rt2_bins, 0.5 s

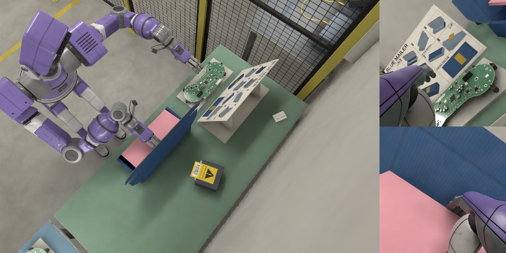R 551 94 108, 24 5 -97, 97 0 24, 96, tips 16 -24 117, 21 117 118, 4 117 119, -13 116 116. L 417 521 114, 24 23 -94, -97 4 -24, 96, tips 15 36 106, 21 -130 107, 4 -130 108, -13 -130 104. Base. Camera 919 -98 1349, -21 27 -94, 77 64 2

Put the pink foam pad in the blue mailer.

0 134 128 88 129 131 128 0 127 128 127 128 128 128 128 128 128 128 128 128 128 128 128 128 128 128 0 128 128 128 128 128 128 128 128 128 128 128 128 128 128 128
